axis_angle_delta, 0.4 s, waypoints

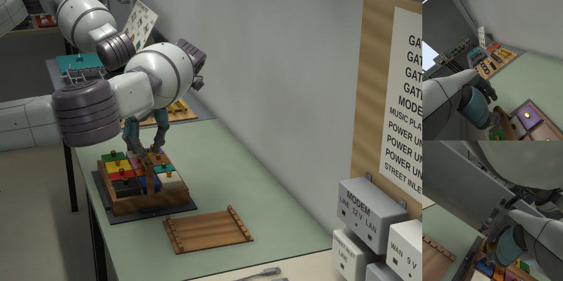R 677 -137 1040, -1 1 -100, -100 -3 1, 17, tips 21 40 153, 34 77 154, 9 76 154. L 677 128 1045, 0 0 -100, -13 -99 0, 30, tips 22 -33 153, 34 -83 155, 9 -84 155. Base. Camera 364 -1605 1708, 29 87 -40, 95 -32 -2

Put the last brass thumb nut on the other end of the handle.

right position: 0.0 0.1 0.1; rotation: -0.30 -0.95 0.03 0.1; gripper: 0.1; thumb: 0.2 0.4 -0.1; index: -0.1 -0.4 -0.1; middle: 0.0 -0.1 0.0
left position: 0.0 -0.5 -0.5; rotation: 0.01 0.11 0.99 3.2; gripper: 3.0; thumb: 0.0 0.1 0.0; index: 0.0 0.0 0.0; middle: 0.0 -0.1 0.0
base: 0.0 0.0 0.0
